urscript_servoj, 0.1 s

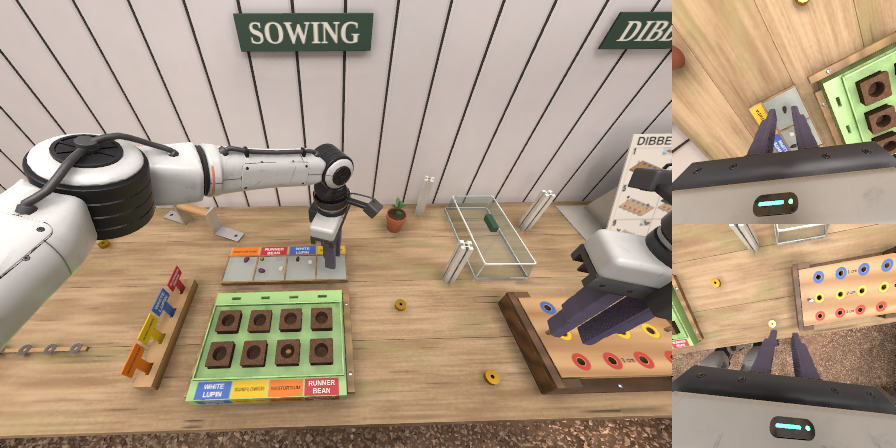R joints 99 85 -90 136 -83 96 67, 299 -330 195, 0 0 -100, -28 -96 0, 27. L joints 88 3 -110 60 99 -71 -51, 534 7 46, 0 0 -100, -95 30 0, 28. Torso joints 390. Base. Head 0 46. Camera 150 0 560, 69 0 -72, 0 -100 0
servoj([1.7201, 1.4857, -1.5621, 2.3671, -1.4498, 1.6736, 1.1669]) # right
rq_move(201) # right
servoj([1.5379, 0.0450, -1.9215, 1.0541, 1.7205, -1.2443, -0.8831]) # left
rq_move(198) # left
set_torso([0.390])
set_base([0.000, 0.000, 0.0000])
set_head([-0.0011, 0.8024])

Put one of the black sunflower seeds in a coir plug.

servoj([1.5288, 0.0424, -1.9232, 1.0473, 1.7157, -1.2388, -0.8810]) # left
rq_move(212) # left
set_base([0.000, 0.000, -0.0004])
